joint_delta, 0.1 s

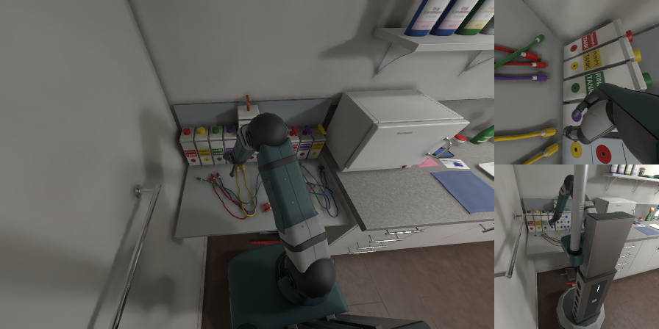R joints -13 45 104 -15 -37, 665 131 929, 30 -30 -90, 75 67 3, 13, tips 15 27 125, 15 66 125, 7 44 74. Torso joints 712. Base. Head -10 49. Camera 17 160 1661, 64 -11 -76, -17 -99 0

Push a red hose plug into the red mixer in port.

R482499505479671499t500500500i500500500m500500500 B500500500 E499500
